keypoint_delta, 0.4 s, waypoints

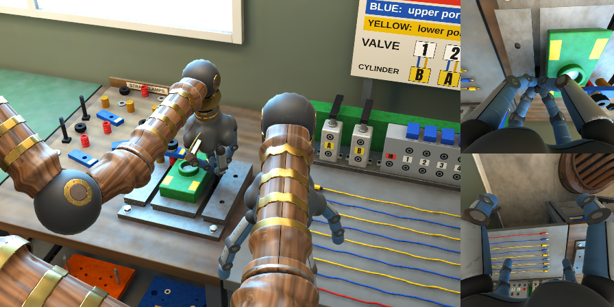R 71 730 658, 0 100 0, -34 0 94, 195, tips 0 -110 179, 109 0 179, 0 109 179, -109 0 179. L -61 865 1076, 7 99 16, -91 12 -40, 4, tips 0 12 178, 12 0 178, 0 -12 179, -12 0 179. Base. Camera 952, -2 61 79, 100 3 0

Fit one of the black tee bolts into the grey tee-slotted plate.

R500500500500500501500501501 L509502527506499505498499501t500478485i466500474m500535474r535500474 B500500500
